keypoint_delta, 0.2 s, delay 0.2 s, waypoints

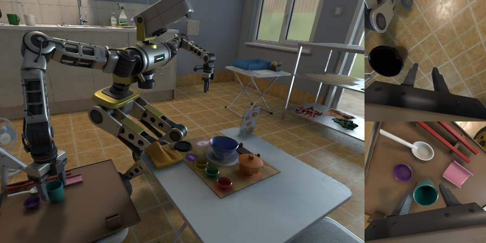R -405 526 573, 0 100 0, 25 0 97, 68. L 180 414 1438, 0 100 0, 36 0 93, 36. Base. Camera 1012, 2 41 91, 100 -4 0

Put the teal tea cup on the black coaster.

R499509500499499501501499501 L500499500500500500500500501 B500500500
